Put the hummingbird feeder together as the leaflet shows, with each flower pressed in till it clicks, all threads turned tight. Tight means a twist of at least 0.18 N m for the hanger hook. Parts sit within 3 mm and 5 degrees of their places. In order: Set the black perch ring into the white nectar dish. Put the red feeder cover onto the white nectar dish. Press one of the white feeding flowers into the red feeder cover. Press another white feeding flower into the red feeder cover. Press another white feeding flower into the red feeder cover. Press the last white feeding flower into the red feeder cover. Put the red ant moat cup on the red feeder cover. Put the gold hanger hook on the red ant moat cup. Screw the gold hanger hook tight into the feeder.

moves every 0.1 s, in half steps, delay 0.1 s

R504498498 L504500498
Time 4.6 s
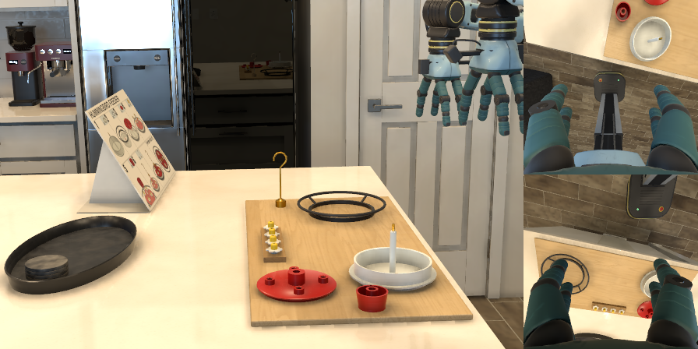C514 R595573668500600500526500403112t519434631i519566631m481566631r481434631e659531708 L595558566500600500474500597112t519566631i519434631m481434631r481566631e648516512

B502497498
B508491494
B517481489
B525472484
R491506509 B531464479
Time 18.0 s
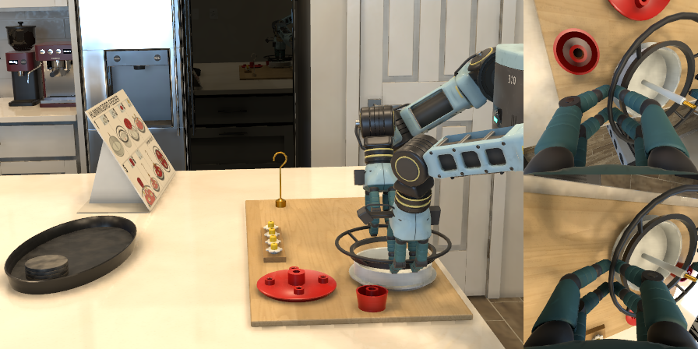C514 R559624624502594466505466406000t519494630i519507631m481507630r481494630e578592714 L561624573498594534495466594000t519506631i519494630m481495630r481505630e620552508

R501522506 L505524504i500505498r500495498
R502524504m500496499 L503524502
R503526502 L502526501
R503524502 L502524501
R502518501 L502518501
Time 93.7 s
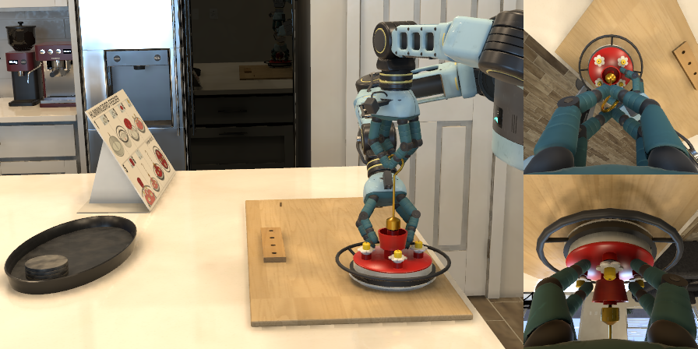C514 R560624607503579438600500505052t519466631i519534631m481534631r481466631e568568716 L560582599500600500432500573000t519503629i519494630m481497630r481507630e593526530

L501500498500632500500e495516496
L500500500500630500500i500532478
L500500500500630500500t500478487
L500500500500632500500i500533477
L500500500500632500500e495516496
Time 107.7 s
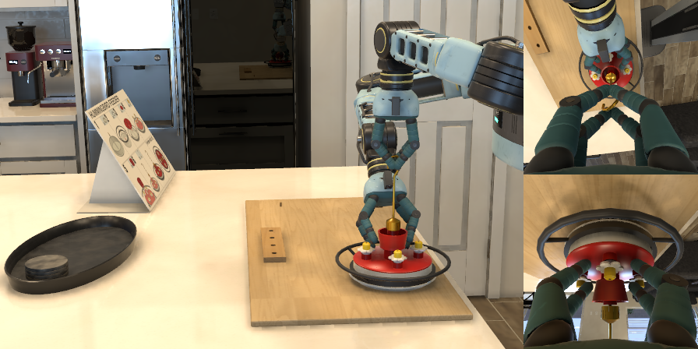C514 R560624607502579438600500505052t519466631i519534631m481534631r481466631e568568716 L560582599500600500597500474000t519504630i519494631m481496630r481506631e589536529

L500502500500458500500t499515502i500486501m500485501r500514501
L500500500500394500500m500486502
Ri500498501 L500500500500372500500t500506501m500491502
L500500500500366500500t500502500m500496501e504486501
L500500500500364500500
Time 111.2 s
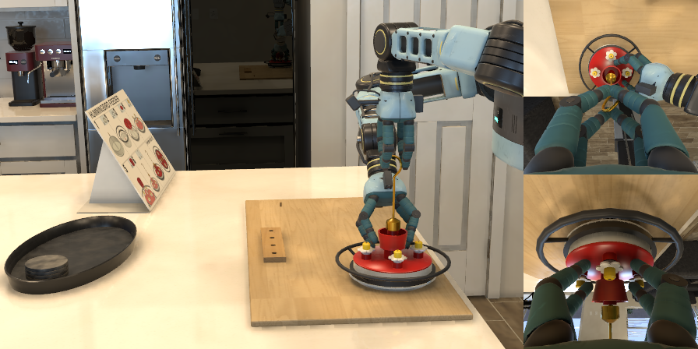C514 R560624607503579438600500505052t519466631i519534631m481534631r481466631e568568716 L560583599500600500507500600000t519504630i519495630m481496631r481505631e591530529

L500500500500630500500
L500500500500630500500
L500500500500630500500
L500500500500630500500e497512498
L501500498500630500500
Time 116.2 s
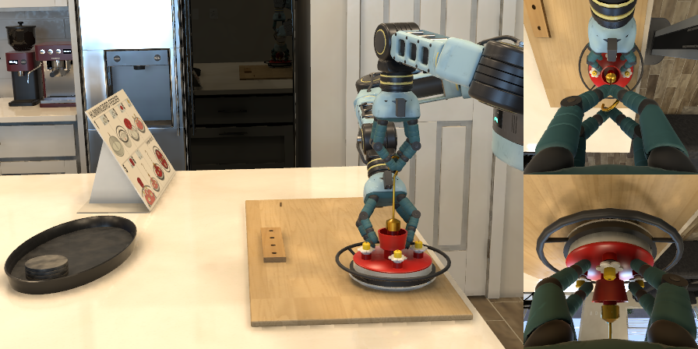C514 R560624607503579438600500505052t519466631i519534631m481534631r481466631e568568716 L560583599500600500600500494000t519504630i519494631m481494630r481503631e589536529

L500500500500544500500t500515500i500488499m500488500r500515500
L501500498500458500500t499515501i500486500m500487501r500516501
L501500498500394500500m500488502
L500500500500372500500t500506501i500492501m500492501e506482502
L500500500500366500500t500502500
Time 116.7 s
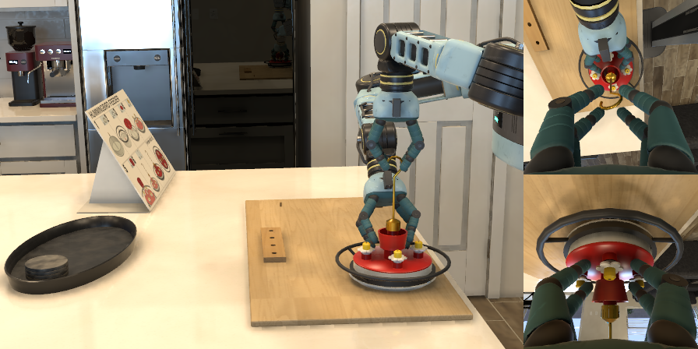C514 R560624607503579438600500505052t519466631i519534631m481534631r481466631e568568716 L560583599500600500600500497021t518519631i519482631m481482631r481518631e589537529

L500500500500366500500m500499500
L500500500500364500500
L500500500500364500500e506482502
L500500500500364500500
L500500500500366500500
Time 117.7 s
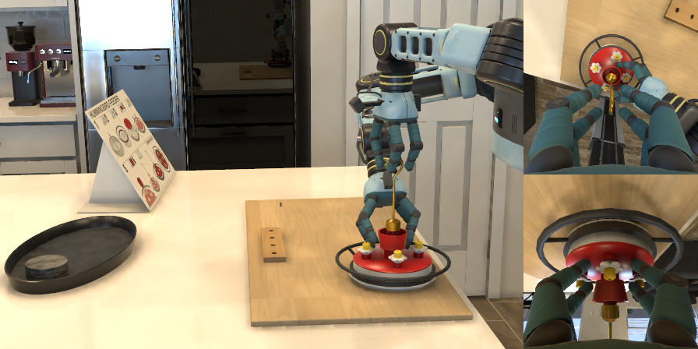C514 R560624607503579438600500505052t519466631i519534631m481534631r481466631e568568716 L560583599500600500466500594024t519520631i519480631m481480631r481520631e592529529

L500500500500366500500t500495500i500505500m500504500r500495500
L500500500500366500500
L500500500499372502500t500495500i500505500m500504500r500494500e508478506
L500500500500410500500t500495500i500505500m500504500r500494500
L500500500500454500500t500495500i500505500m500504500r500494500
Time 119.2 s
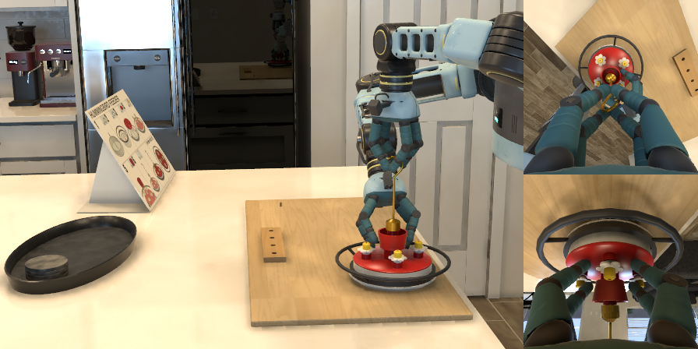C514 R560624607503579438600500505052t519466631i519534631m481534631r481466631e568568716 L560583599500600500426500567000t519506632i519493632m481492631r481506632e592527530

L501500498500636500500t500480489i500529482m500526484r500472482e494516498
L500500500500636500500t500476484i500535474m500533476r500466474
L500500500500634500500t500477485m500532477r500467475
L500500500500634500500
L500500500500634500500e494516498
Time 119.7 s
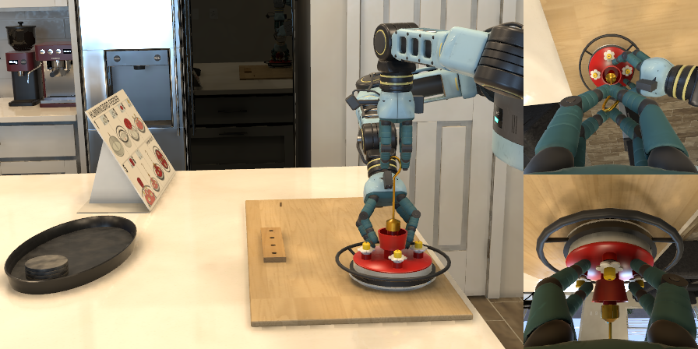C514 R560624607503579438600500505052t519466631i519534631m481534631r481466631e568568716 L560583599500600500519500598000t519503630i519494631m481494630r481503631e591531529

Rt500501500 L500500500500636500500
L500500500500636500500
L500500500500636500500e496514499
L500500500500634500500
L500500500500634500500t500478486i500534475m500531478r500468476
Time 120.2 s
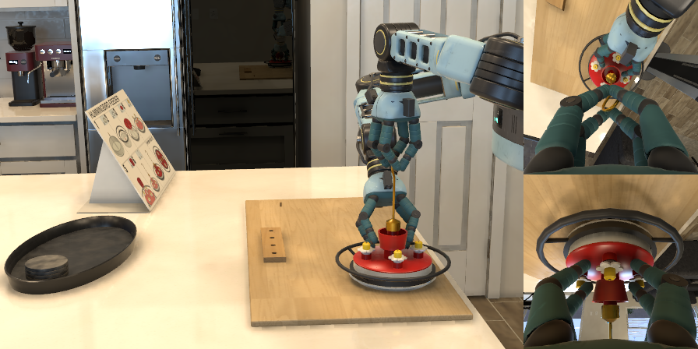C514 R560624607503579438600500504052t518466631i519534631m481534631r481466631e568568716 L560583599500600500594500534000t519503630i519494631m481494630r481503631e589535529

Rt501500501 L500500500500634500500t500487492i500525484m500522486r500478485e496514499
L501500498500620500500t500503498i500504495m500503496r500499496
L501500498500544500500t500515500i500488499m500488500r500515500
Rt501500500 L503500500500458500500t500515501i500486500m500487501r500516501
Ri500499501 L500500500500394500500t500513502e503484502
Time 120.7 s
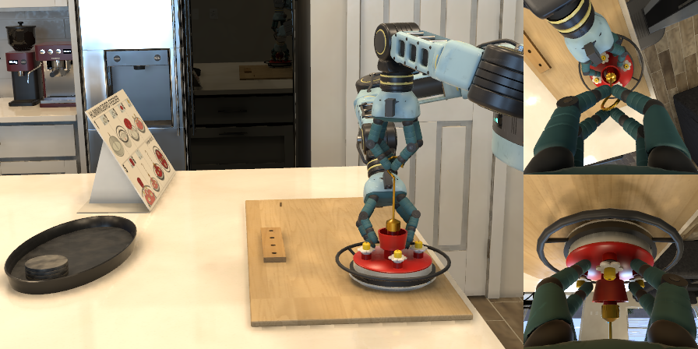C514 R560624607503579438600500504052t518466631i519534631m481534631r481466631e568568716 L560583599500600500593500463004t519511629i519491630m481489629r481509630e589538529

L500500500500372500500t500508501
L500500500500366500500t500502500
L500500500500366500500
L500500500500364500500e504486501
L500500500500364500500
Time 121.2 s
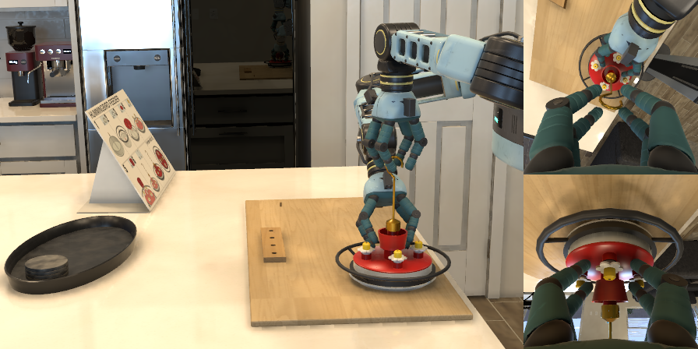C514 R560624607503579438600500505052t518466631i519534631m481534631r481466631e568568716 L560583599500600500584500555024t519521631i519480631m481481631r481520631e590535529

L500500500500364500500e508480499
L500500500502366501500
L500500500500366500500
L500500500500366500500e506480505
L500500500500364500500
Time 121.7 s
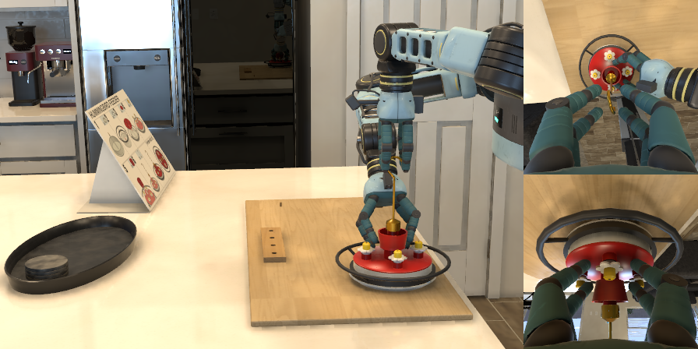C514 R560624607503579438600500505052t518466631i519534631m481534631r481466631e568568716 L560583599500600500496500600024t519520631i519480631m481481631r481520631e591531529

L500500500500364500500
Ri500500501 L502500501500366500500
L500500500500366500500t500496500i500505500m500505500r500494500e508478506
L500500500500366500500
L500500500500372500500t500496500
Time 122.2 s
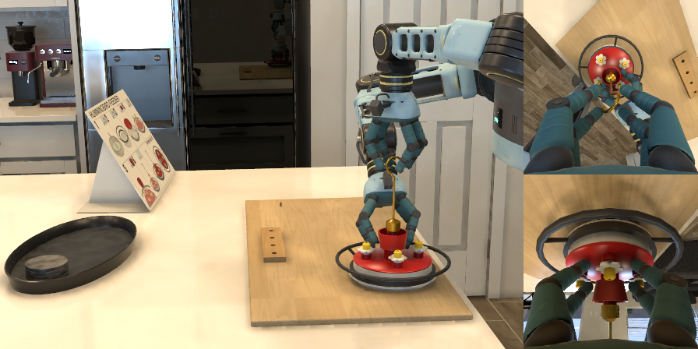C514 R560624607503579438600500505052t518466631i519534631m481534631r481466631e568568716 L560583599500600500412500548020t519519631i519482631m481482631r481518631e592527530

L500500500500410500500t500496500i500505500m500499500r500494500
L500500500500454500500t500496500i500505500m500498500r500494500
Rt501501500 Lt500496500r500494500
Lt500496500i500505500r500494500
Lt500496500i500505500r500494500
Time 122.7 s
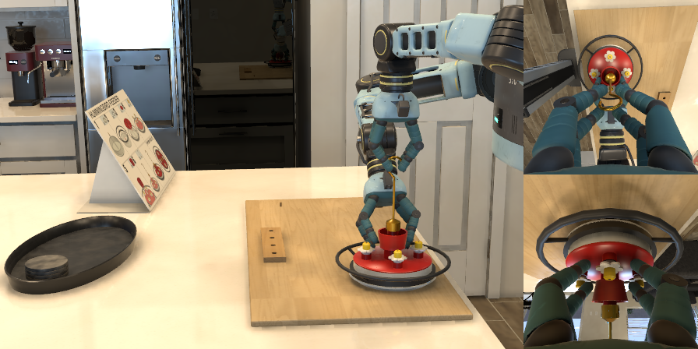C514 R560624607503579438600500505052t519466631i519534631m481534631r481466631e568568716 L560583599500600500400500500008t519513631i519489631m481483631r481509631e594524530

Lt500496500i500505500
Lt500496500i500505500
L500500500500508500500t500496500
L500500500500546500500t500496500
L500500500500588500500t500495498i500509496m500510497r500491496e495510496
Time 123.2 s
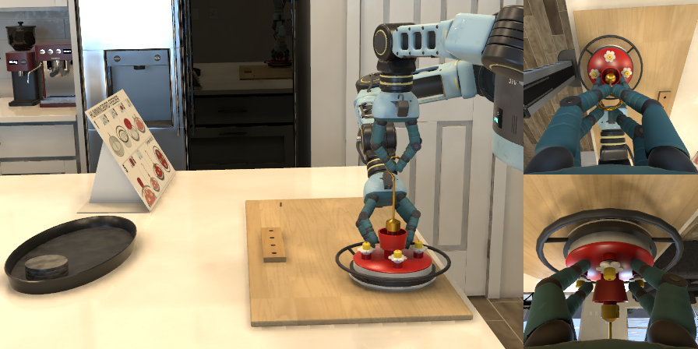C514 R560624607503579438600500505052t519466631i519534631m481534631r481466631e568568716 L560583599500600500400500503000t519508631i519494631m481483631r481504631e594525530

L503500500500620500500t500497498i500506497m500507498r500495497
Rt501501501 L503500500500632500500i500507498r500496498
L501500498500634500500i500506498
L498500499500634500500t500489495i500518491m500515494r500487493e492520497
L498500499500634500500t500481490i500529481m500526486r500475483
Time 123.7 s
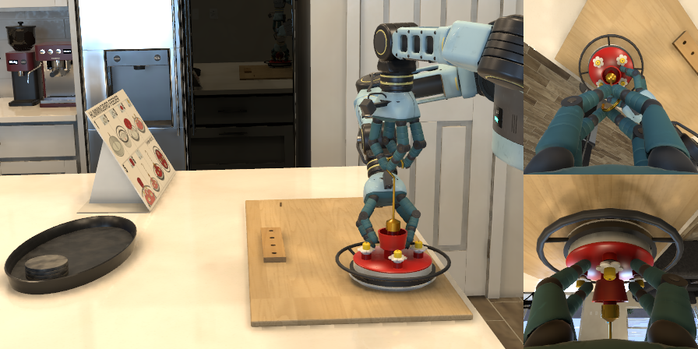C514 R560624607503579438600500505052t519466631i519534631m481534631r481466631e568568716 L560583599500600500441500581000t519507631i519495631m481487630r481501630e592528529

L500500500500636500500t500477486i500533475m500531481r500471477
L500500500500636500500e494514498
L500500500500636500500
Rt501500500 L500500500500634500500r500473478
L500500500500634500500
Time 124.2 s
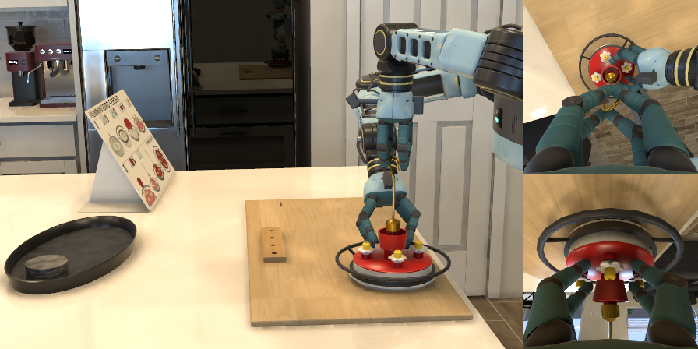C514 R560624607503579438600500505052t519466632i519534631m481534631r481466631e568568716 L560583599500600500539500592000t519506630i519496631m481489630r481499629e591532529

L500500500500634500500e496514499
L500500500500632500500t499479487
Rt501500500 L500500500500612500500
L500500500500592500500
L500500500500576500500
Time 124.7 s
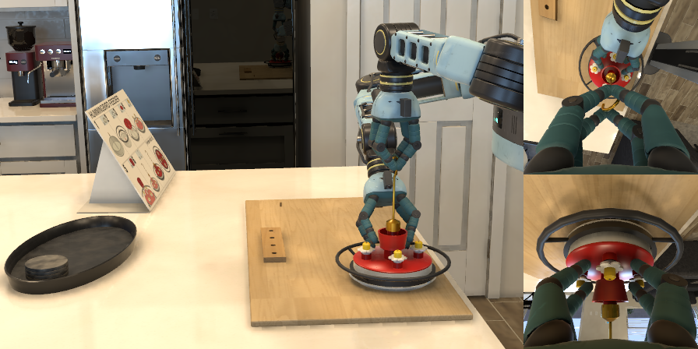C514 R560624607503579438600500505052t519466631i519534631m481534631r481466631e568568716 L560583599500600500598500522000t519506630i519496631m481489630r481499629e589535529

L501500498500570500500t500481489i500530479m500527484r500475482e500506497
Rt501500500 L501500498500568500500t500486493i500522486m500519490r500483489
L501500498500566500500t500491496i500516491m500513495r500489494
L501500498500566500500t499489495i500518489m500514493r500487492
L501500498500564500500t499490496i500517491m500513494r500488493
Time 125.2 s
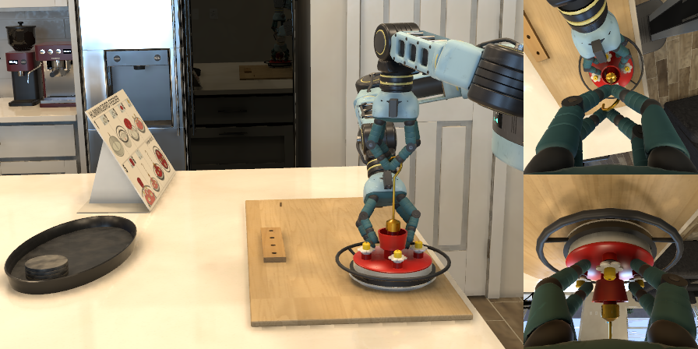C514 R560624607503579438600500505052t519466631i519534631m481534631r481466631e568568716 L560583599500600500595500469000t519506630i519495631m481489630r481500629e589537529

L501500498500546500500t499489495i500518490m500515493r500486492
Lt499487493i500522487m500518491r500483489
Lt499485492i500525484m500521489r500480487
Lt500483490i500528481m500525486r500477484
Lt500481489i500531478m500527484r500475481
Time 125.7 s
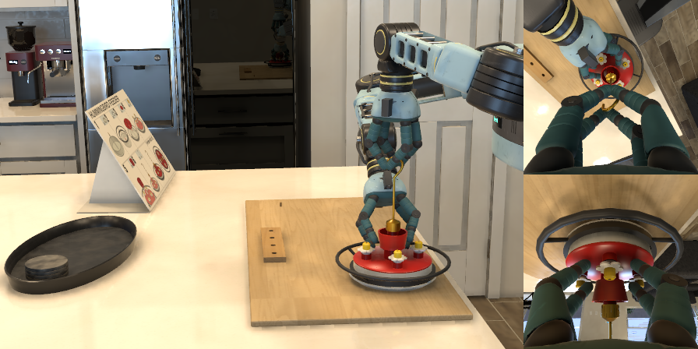C514 R560624607503579438600500505052t519466631i519534631m481534631r481466631e568568716 L560583599500600500585500447000t519505630i519495631m481489630r481499629e588539529

L501500498500492500500t499481488i500532477m500528483r500474480
L500500500500454500500t499488493i500522485m500521489r500484488e503490500
L500500500500410500500t499503499i500502496m500505497r500504498
L500500500500380500500t500514501i500486500m500492501r500519502
L500500500500368500500t500514501i500485500m500490501r500519502e506484499
L500500500500366500500i500486501m500490502
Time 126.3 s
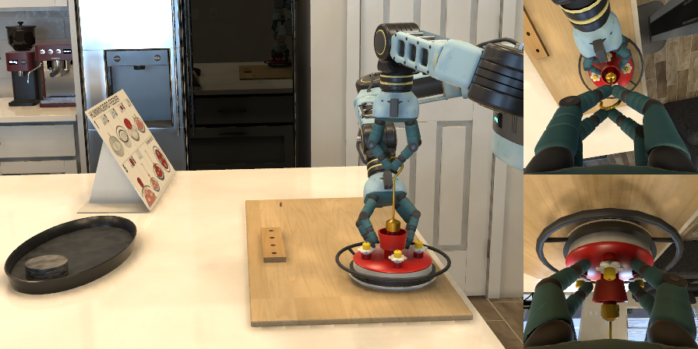C514 R560624607503579438600500505052t519466631i519534631m481534631r481466631e568568716 L560583599500600500599500487000t519509629i519494630m481489629r481505629e589537529

L500500500500364500500r500508501
L500500500500366500500m500498501e507482500
L500500500500366500500
Ri500501500 L500500500500366500500
L502498501502364501500
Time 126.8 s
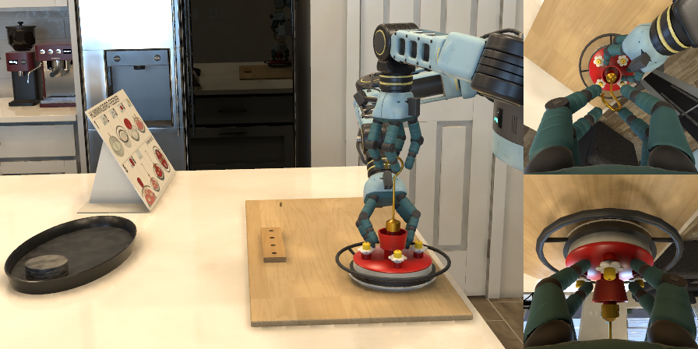C514 R560624607503579438600500505052t519466631i519534631m481534631r481466631e568568716 L560583599500600500563500578024t519520631i519480631m481480631r481519631e590533529

L500500500500364500500e507480500
Ri500500501 L500500500500364500500
L500500500500366500500
L502500501500366500500
L502500501500366500500e509478504
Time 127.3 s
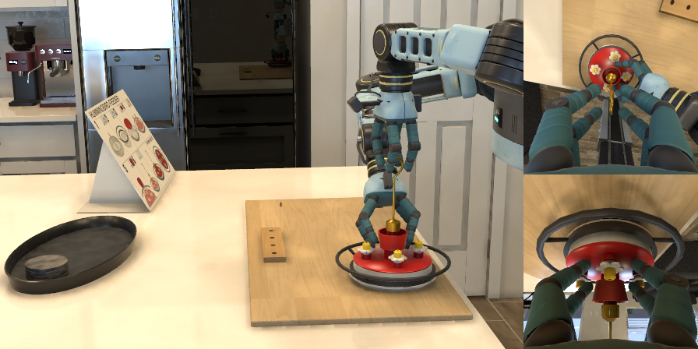C514 R560624607503579438600500505052t519466631i519534631m481534631r481466631e568568716 L560583599500600500466500594024t519520631i519480631m481480631r481519631e591529529

L500500500500364500500t500496500i500504500m500505500r500495500
L500498500500364500500
Rt500500501 L500498500500372500500i500504500m500505500r500495500
L500500500500412500500t500496500i500504500m500505500r500495500
L500500500500456500500t500496500i500504500m500505500r500495500
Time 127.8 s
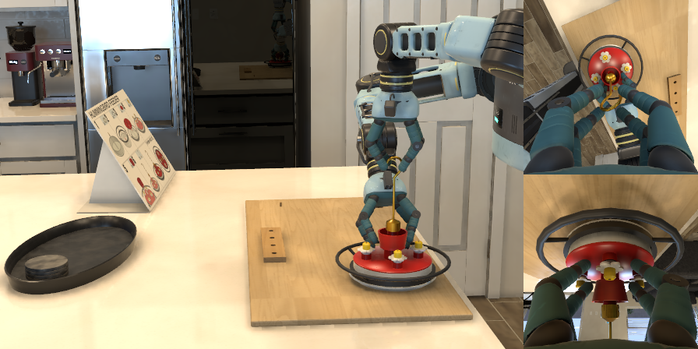C514 R560624607503579438600500505052t519466631i519534631m481534631r481466631e568568716 L560583599500600500402500520017t519517631i519483631m481484631r481515631e593525530

L500502500500486500500t500496500i500504500m500505500r500495500
Lt500496500i500504500m500505500r500495500
Lt500496500i500504500m500505500r500495500
Lt500496500i500504500m500505500r500495500
Lt500496500i500504500m500505500r500495500
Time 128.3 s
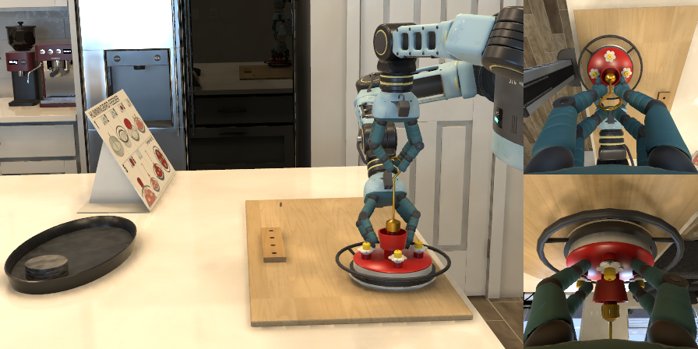C514 R560624607502579438600500504052t518466631i519534631m481534631r481466631e568568716 L560583599500600500400500500006t519511631i519488631m481491631r481509631e594525530

Ri500499502 L500500500500504500500t500496500i500504500
Rt501500501 L500500500500524500500t500496500i500504500
Rt501500500 L500500500500544500500i500504500
Rt501500500 L501500498500560500500t500495498i500508497m500512495r500489495e497504500
Ri500500501 L501500498500566500500t500493496i500512494m500515493r500485493
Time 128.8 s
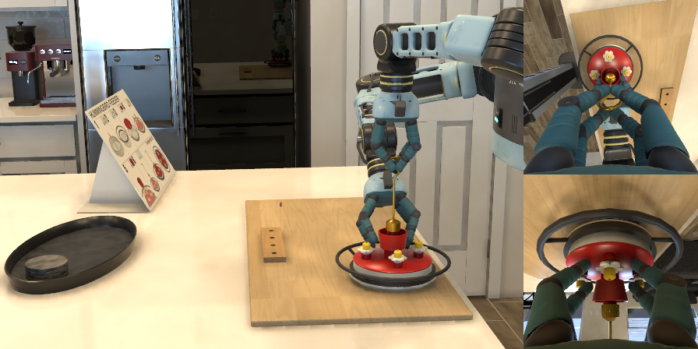C514 R560623607503579438600500504052t518466632i519534632m481534631r481466631e568568716 L560583599500600500401500512000t519506631i519492631m481493632r481507632e593526530

L500498500500568500500t500497499i500505498m500508497r500493497
L500500500500568500500m500507497
Rt501500500 L500500500500566500500t500498499i500504498m500506497r500494497
L501500498500566500500t500494497i500510495m500512494r500488494
Ri500500501 L501500498500566500500t500486492i500523487m500524485r500474485
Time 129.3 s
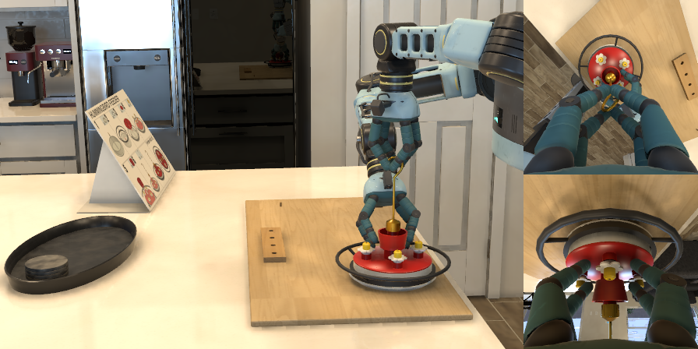C514 R560624607503579438600500505052t518466631i519534632m481534631r481466631e568568716 L560583599500600500419500559000t519506631i519493631m481495632r481507632e592527530

Ri500501500 L501500498500566500500t499478487i500533477m500534475r500464474
L500500497500554500500t499479487i500533477m500534475e500502500
L500500497500538500500
L500500497500528500500
L500500497500524500500
